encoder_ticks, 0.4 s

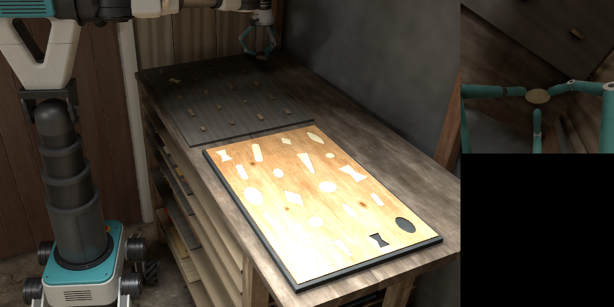R joints 79 67 -85 66 87 -82 -23, 553 -657 -7, -3 -1 -100, 92 38 -4, 45, tips 0 -29 168, 25 14 167, -25 15 168. Torso joints 338. Base. Camera -1177 -425 716, 83 -5 -56, -6 -100 0
2946,2808,1080,2799,3040,1109,1785,45,0,-29,168,25,14,167,-25,15,168,338,0,0,2048

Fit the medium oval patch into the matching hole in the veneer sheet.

2928,2805,1079,2797,3036,1131,1782,45,0,-29,168,25,15,168,-25,14,168,338,0,0,2048
